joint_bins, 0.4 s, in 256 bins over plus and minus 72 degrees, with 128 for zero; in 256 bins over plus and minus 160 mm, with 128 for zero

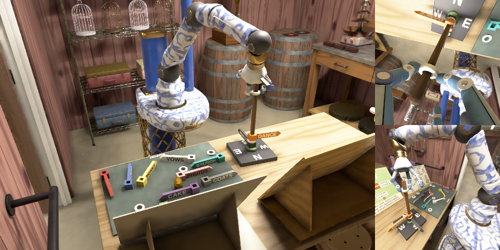R joints -22 31 -9 75 24 98 125, 453 204 297, -45 24 -86, -41 -91 -4, 72, tips 0 -43 147, 2 4 145, -73 42 146. Torso joints 588. Base. Camera 1335 -412 731, -82 32 -48, 38 92 -4

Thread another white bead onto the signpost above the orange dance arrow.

128 136 129 142 129 108 120 102 128 128 128 128 128 128 128 128 128 128 128 128 128
